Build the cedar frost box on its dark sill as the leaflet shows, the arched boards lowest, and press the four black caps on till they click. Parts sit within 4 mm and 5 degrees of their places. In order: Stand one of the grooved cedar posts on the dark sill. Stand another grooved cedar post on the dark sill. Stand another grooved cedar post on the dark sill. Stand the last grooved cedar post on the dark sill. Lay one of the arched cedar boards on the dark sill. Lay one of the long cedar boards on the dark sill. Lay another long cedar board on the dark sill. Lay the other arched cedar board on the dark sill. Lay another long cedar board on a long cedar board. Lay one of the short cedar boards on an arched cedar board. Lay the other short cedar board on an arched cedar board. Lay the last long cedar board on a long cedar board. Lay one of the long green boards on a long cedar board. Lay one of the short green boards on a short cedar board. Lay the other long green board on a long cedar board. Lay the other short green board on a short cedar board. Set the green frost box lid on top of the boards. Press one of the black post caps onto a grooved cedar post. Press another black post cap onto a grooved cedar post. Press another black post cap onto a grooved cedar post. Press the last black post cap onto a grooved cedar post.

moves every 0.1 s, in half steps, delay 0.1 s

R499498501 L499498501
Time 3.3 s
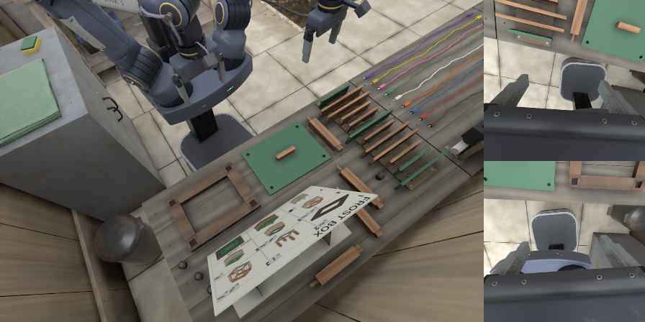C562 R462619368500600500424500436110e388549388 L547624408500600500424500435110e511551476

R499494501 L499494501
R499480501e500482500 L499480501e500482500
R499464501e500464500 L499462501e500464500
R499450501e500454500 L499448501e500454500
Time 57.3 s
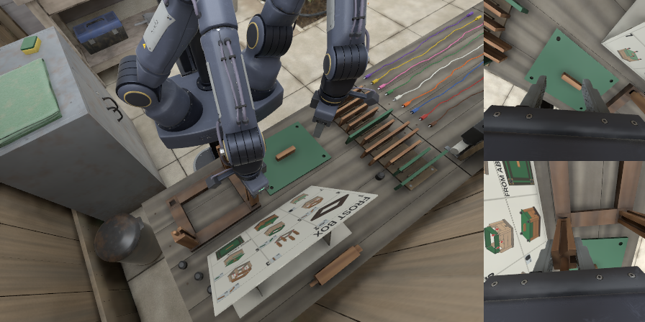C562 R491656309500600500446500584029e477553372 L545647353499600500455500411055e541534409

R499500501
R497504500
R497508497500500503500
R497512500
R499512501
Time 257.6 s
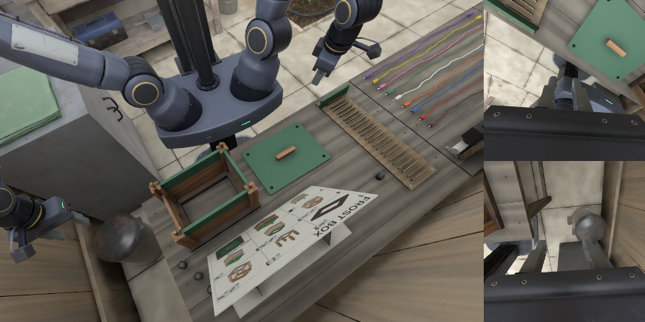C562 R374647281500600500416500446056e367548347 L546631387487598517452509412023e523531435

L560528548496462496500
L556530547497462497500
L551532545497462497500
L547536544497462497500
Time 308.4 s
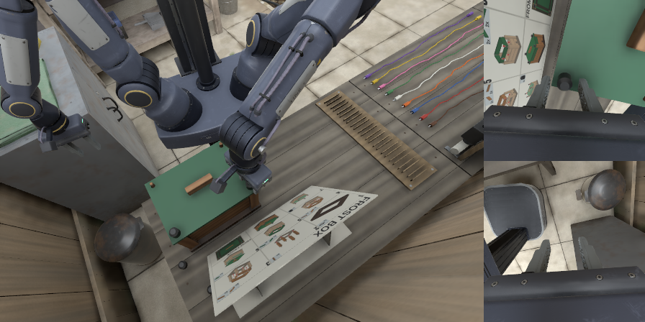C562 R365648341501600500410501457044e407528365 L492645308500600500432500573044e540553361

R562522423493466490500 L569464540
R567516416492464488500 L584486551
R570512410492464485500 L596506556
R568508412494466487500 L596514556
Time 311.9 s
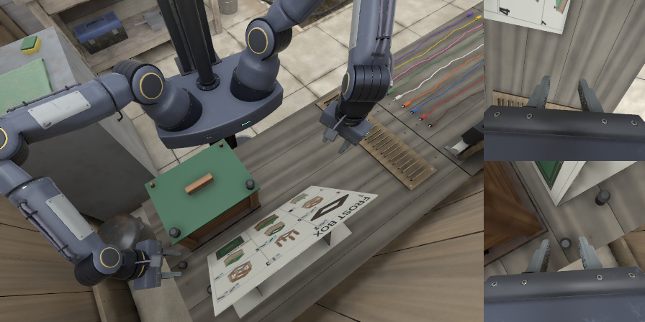C562 R436682262543590506514500401044e368586309 L551647337500600500431500573044e559544401

R501554501
R501532501
R500514503500500500500
hold
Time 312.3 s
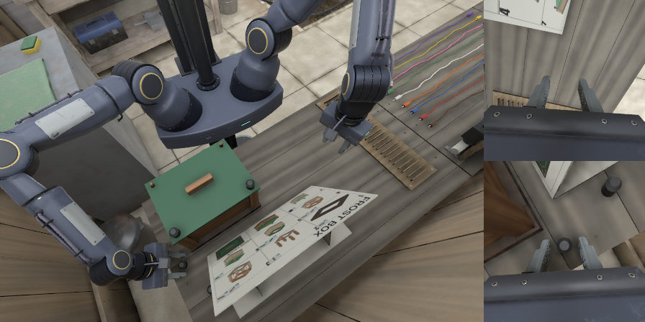C562 R436692262543590506514500401044e369593306 L551647337500600500431500573044e559545401

hold
R500498500500500500460
R500498500500500500460
R500498503500500500460
R500498503500500500463
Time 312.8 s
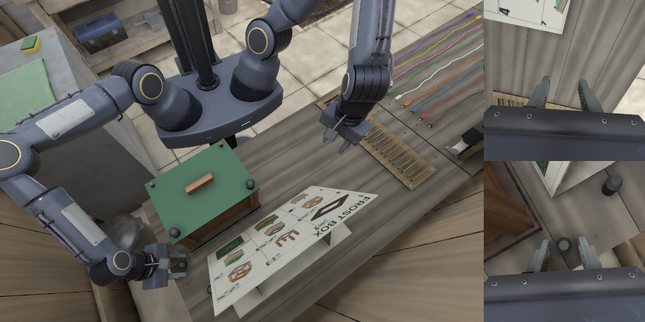C562 R436693261543590506514500401037e369594306 L551647337500600500431500573044e559545401

hold
hold
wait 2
R500484503
R496466504
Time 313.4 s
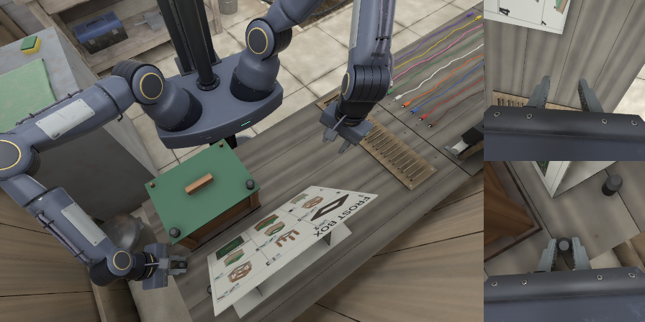C562 R436693261543590507514501401023e369594306 L551647337500600500431500573044e559545401

R485442508
R475426514
R466414525500498500500
R457408536500496500500
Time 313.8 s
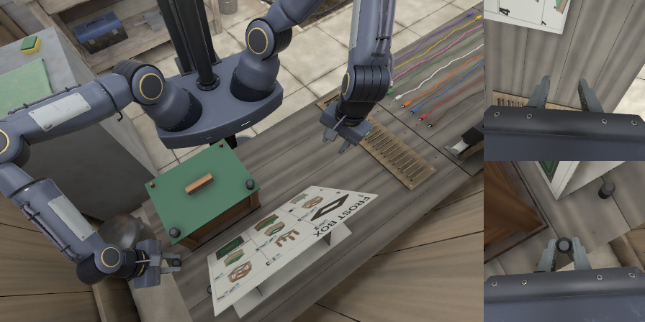C562 R433682263543590506514500401023e367586310 L551647337500600500431500573044e559545401

R457410544500494500500
R459412553501492499500
R466414561501490499500e478440571
R470418565500490500500e483440574
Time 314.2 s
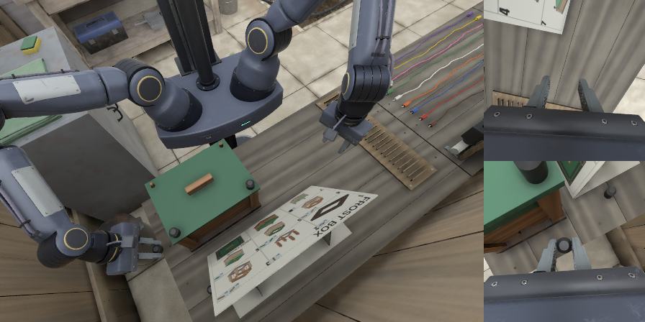C562 R425664271543590508517500401023e362571323 L551647337500600500431500573044e559545401

R474420572500490500500
R479424575501488499500
R484426581501488499500
R490434584500488500500
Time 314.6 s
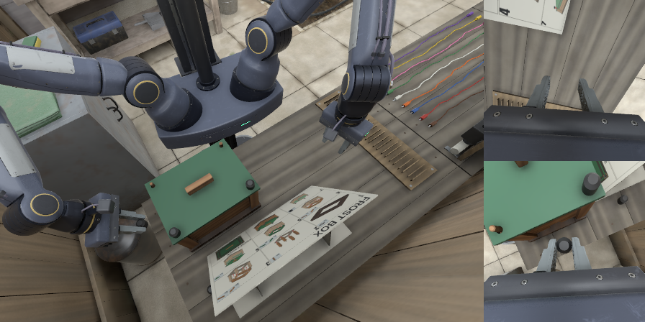C562 R419647286542590510524500403023e361557340 L551647337500600500431500573044e559545401

R498444591500486500500
R505458592501484499500
R511484578501486499500
R514506560501488499500
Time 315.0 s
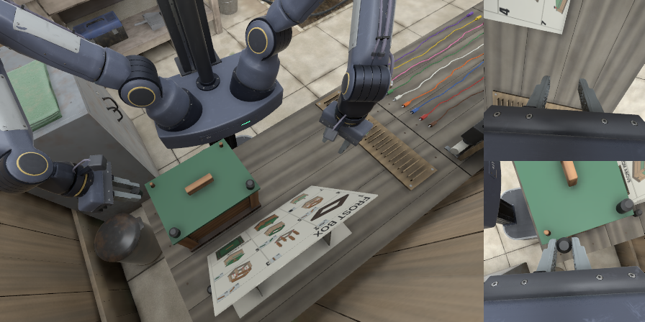C562 R419635303541590514534500406023e370542358 L551647337500600500431500573044e559545401

R511516536
R506514516500496500500
R503510506
hold
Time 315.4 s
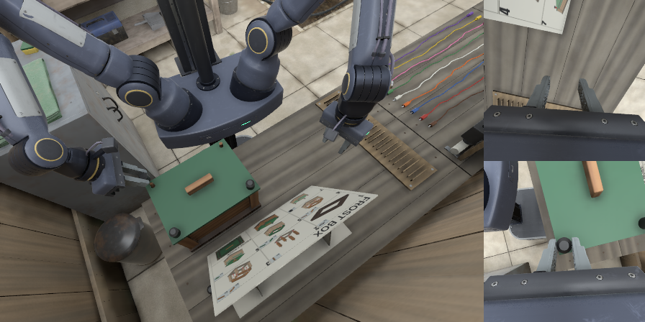C562 R421638312541590517539500408023e374539361 L552647337500600500431500573044e559545401

hold
hold
R500506500500502500500
R500514500
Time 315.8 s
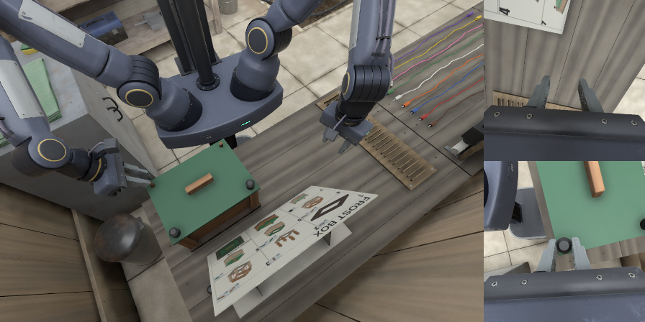C562 R421638312540590517539500408023e373540360 L552647337500600500431500573044e559545401

R500520500499502501500
R500522500
R499520501
R500518503
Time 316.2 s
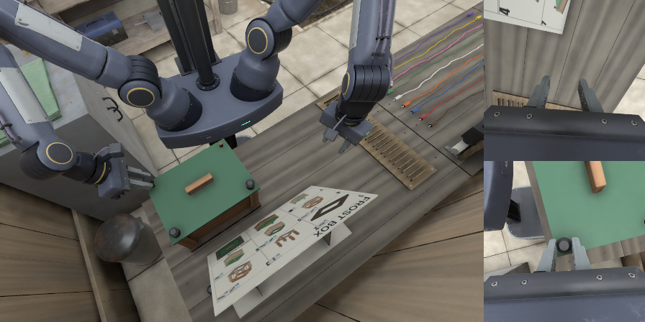C562 R422643311540590517538500408023e370542358 L552647337500600500431500573044e559545401

R500514503
R500508503
R499502501
hold
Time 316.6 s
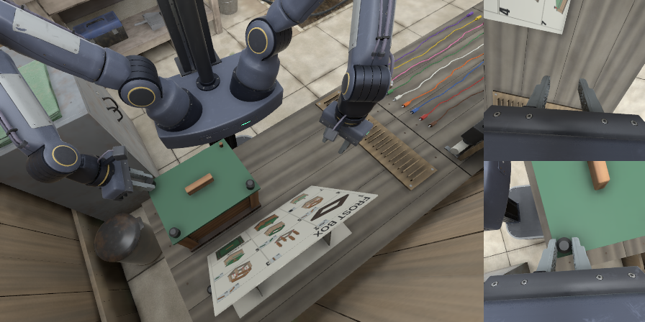C562 R422645311540590517538500408023e368544356 L551647337500600500431500573044e559545401

hold
R500502503
R500506503
R500510503
R500510500
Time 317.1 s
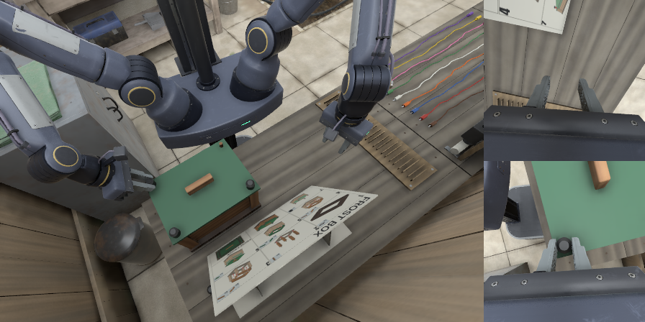C562 R422646311540590517538500408023e367545355 L552647337500600500431500573044e559545401

R500510500
R499512501
R499518501
R499500501500500500500
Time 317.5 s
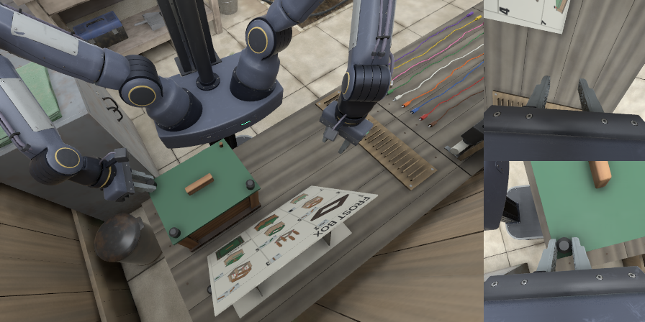C562 R422647311541590517538500408023e366546354 L552647337500600500431500573044e559545401

hold
hold
R500498503499500501500
hold
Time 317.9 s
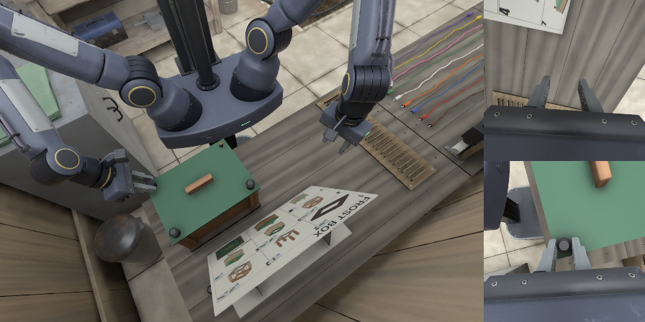C562 R422647311541590517538500408023e366546354 L552647337500600500431500573044e559545401

hold
R499498501500500500521
hold
hold
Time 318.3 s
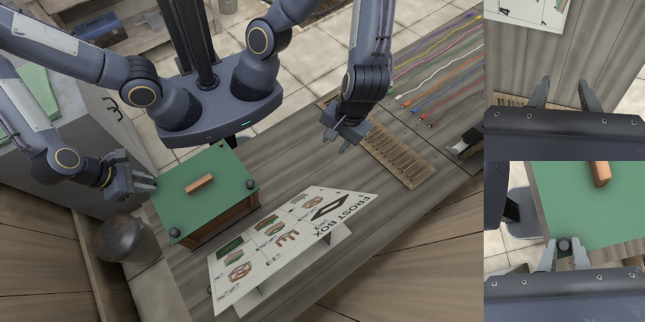C562 R422647311541590517538500408023e366546354 L551647337500600500431500573044e559545401

R500498503
hold
hold
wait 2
R500484500
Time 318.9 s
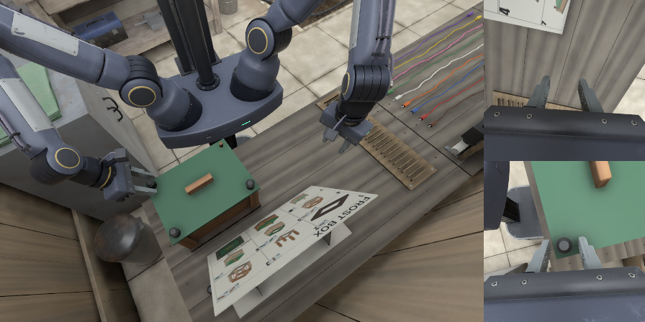C562 R422647311540590517538500408044e366546354 L551647337500600500431500573044e559545401

R500468497
R501452480499496501500
R505446461500492500500
R509458433500488500500
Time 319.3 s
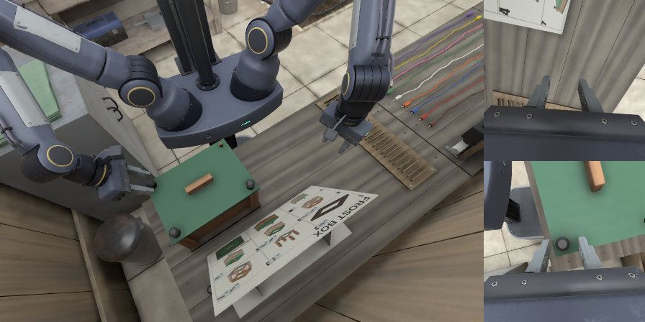C562 R422642309540590517539500408044e369543356 L551647337500600500431500573044e559545401

R512476411500486500500
R518498400500488500500
R522514399500490500500
R528526402500492500500
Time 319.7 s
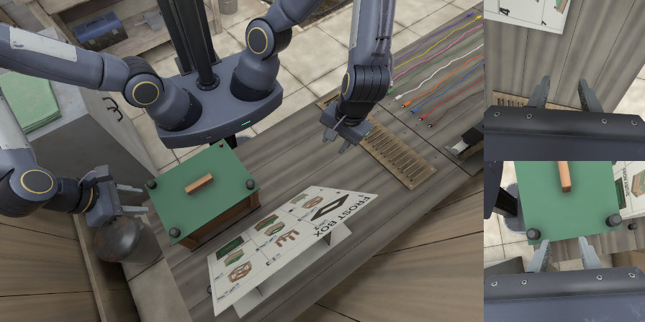C562 R424636292538590521547500412044e364553342 L551647337500600500431500573044e559545401

R533534405499492499500
R539542409499492499500
R544548415499492501500
R549552423499494501500
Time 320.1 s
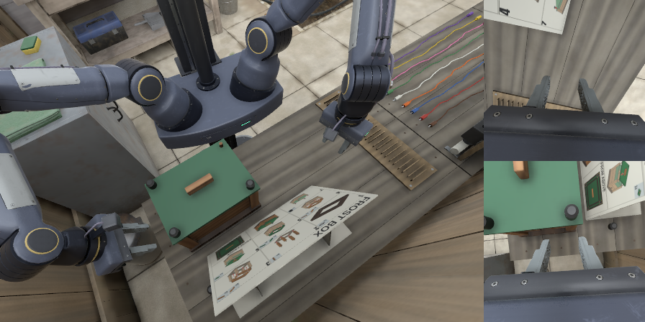C562 R430643272538590524553500415044e367568320 L551647337500600500431500573044e559545401

R556558428497494500500e552576423
R559564437497494500500
R562566444499494499500
R566568454499494499500
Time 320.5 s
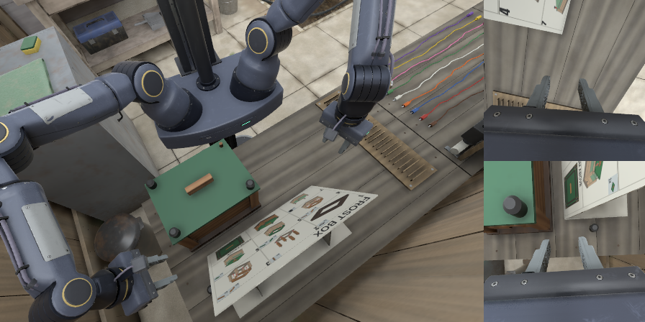C562 R441656256536590526557501418044e378583304 L551647337500600500431500573044e559544401

R567570461
R560568471497496500500
R548562478
R529546490
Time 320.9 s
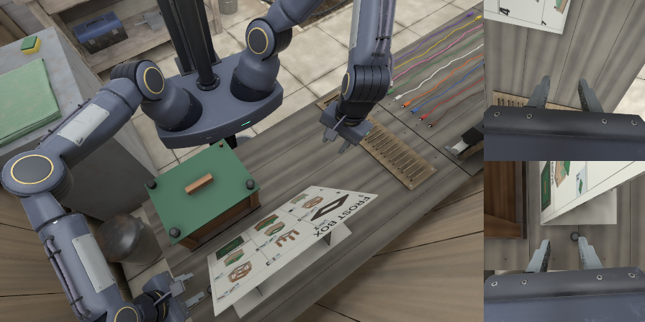C562 R455670247535590527560501420044e393597294 L552647337500600500431500573044e559544402

R513530496
R503512500
hold
hold
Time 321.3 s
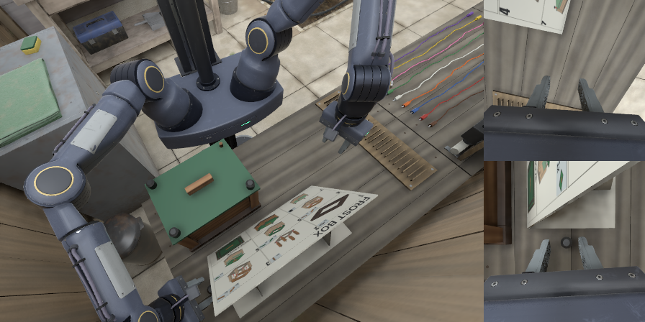C562 R459678245535590527561500420044e397602292 L551647337500600500431500573044e559544402

hold
R501514501
R504534502500498500500
R504556502
R504564502
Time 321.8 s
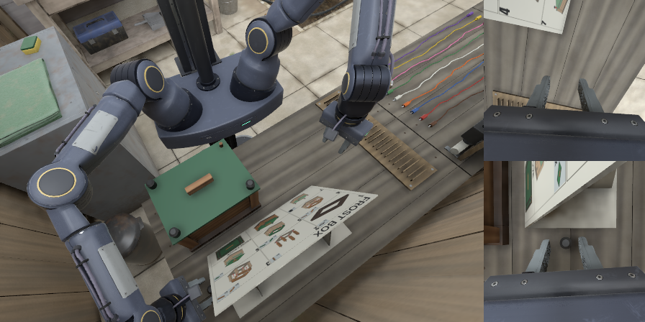C562 R459681245535590527561500421044e398604292 L551647337500600500431500573044e559544402

R500554503
R500534503
R499514501
R500504503
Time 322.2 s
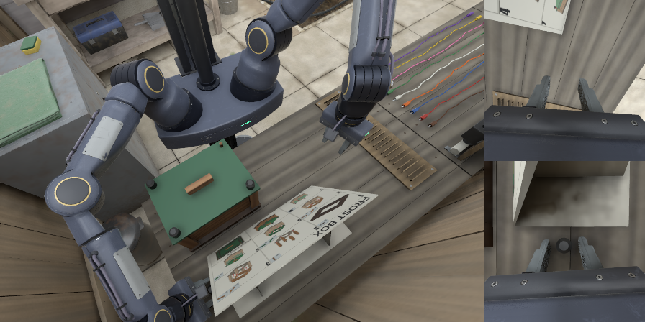C562 R460692245535590527561500421044e400611291 L552647337500600500431500573044e559544402

hold
R500498503500500500460
R500498503500500500460
R500498503500500500460
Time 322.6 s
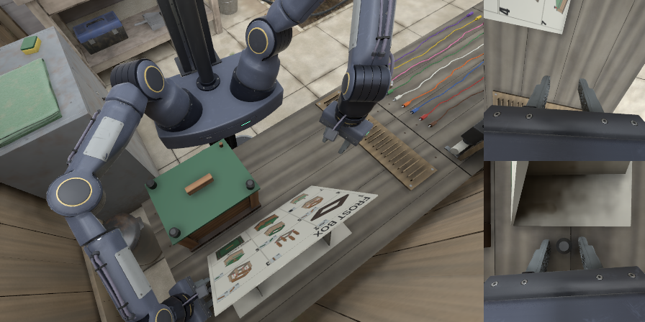C562 R460693245535590527561500421042e400611291 L552647337500600500431500573044e559544402

R499498501499500499465
hold
hold
hold
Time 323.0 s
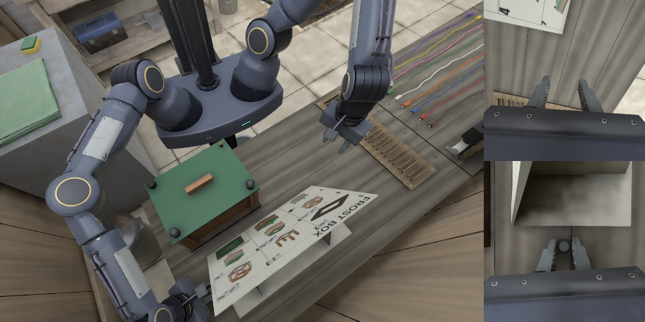C562 R459693245535590527561500421023e400611291 L552647337500600500431500573044e559544402

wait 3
R499482501
R499462501
R490432501e483466505
R484412503e478456506
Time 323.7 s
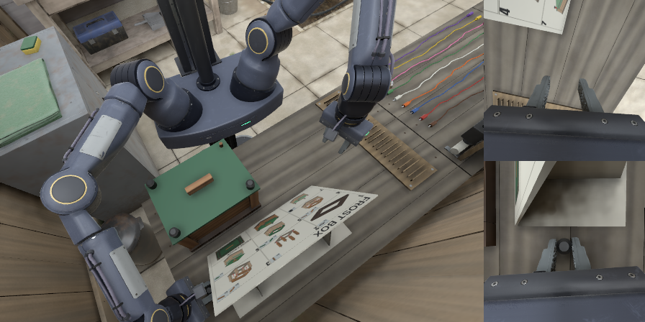C562 R459688245535590526561499421023e399609291 L552647337500600500431500573044e559544402

R476396506
R475392514501500501500
R479392527
R484392542
